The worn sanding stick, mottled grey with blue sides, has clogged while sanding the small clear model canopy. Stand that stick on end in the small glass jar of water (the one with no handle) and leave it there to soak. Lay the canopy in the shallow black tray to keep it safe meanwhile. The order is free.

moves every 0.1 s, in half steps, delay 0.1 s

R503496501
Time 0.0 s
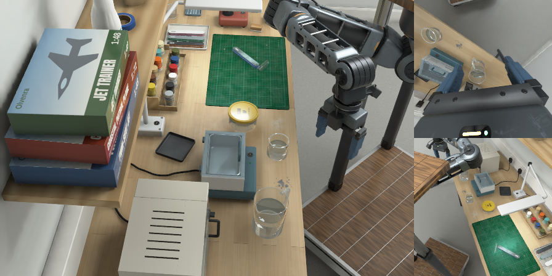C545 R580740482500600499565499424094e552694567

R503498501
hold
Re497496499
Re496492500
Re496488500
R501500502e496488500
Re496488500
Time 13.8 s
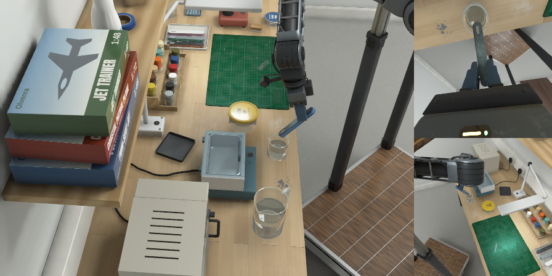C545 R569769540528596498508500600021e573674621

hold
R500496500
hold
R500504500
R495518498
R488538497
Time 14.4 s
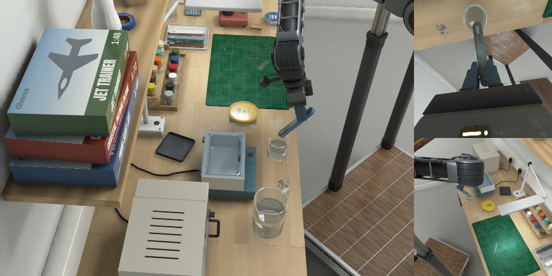C545 R569770540528596498508500600021e572676620

R481556498e482536484
R480562500501500502497
R483556501
R489540501
R494520501500500500497
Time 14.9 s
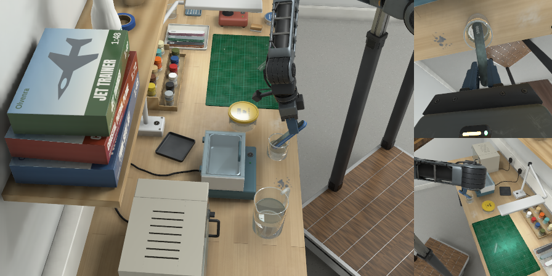C545 R564784540528596498508500600021e569684618

R498508501
hold
R502498499500500500522
hold
hold
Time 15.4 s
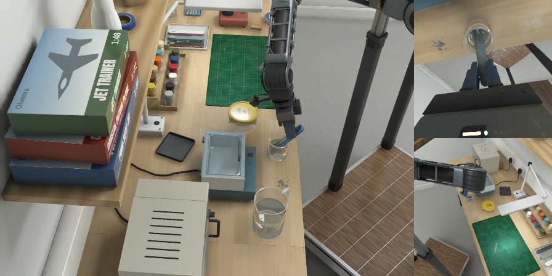C545 R563787540528596498508499600021e569687617

hold
hold
hold
hold
hold
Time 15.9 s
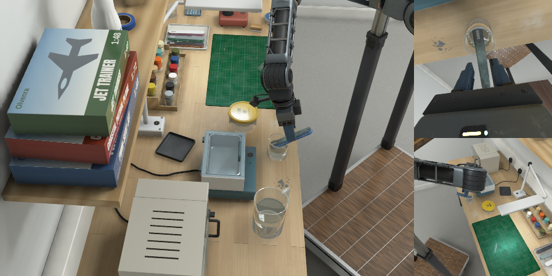C545 R563787540528596498508500600043e569687617

hold
hold
hold
hold
hold
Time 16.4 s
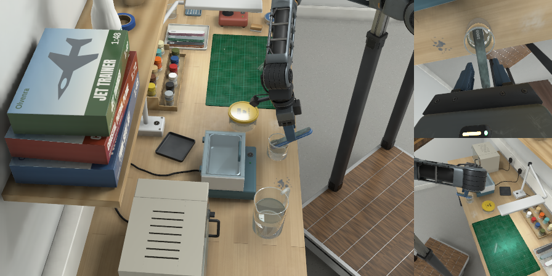C545 R563787540528596498508500600043e569687617

hold
hold
hold
hold
R509496500500500504497
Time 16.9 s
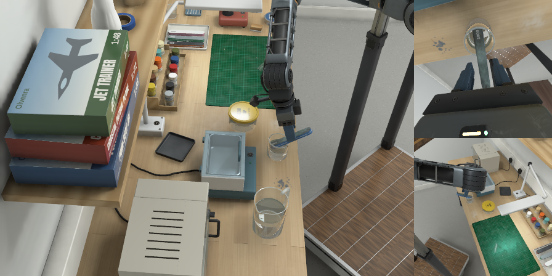C545 R563787540528596498508500600043e569687617

R519498498501502506500
R527500497501504511500
R531502497501504513500
R527500497501502511500
R519498498501500506497
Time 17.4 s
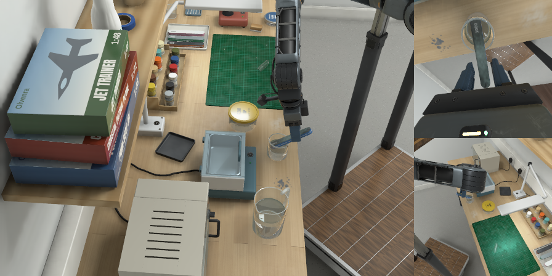C545 R569788539520598498511500599040e570687618

hold
R503498501500500500497
hold
R502498499500500500497
hold
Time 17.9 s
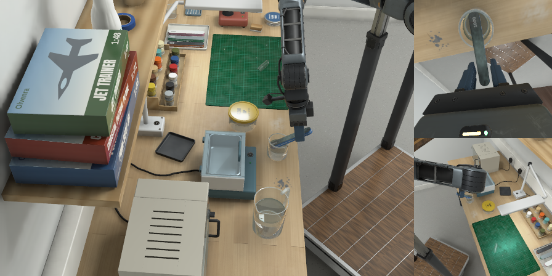C545 R570788539519598498511500599034e570687618

R503496501500500500497
R503496501
R502496499500500500497
hold
R503498501500500500497
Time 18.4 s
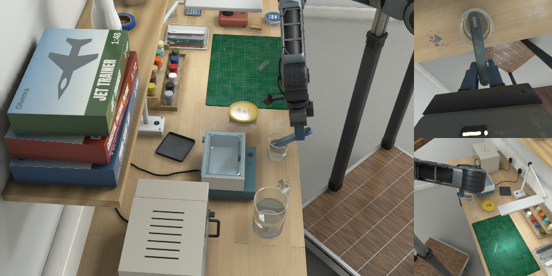C545 R570788539519598498511500599025e570687618

R503498501
R503496501501500502497
hold
R502496499500500500497
R502498499500500500497
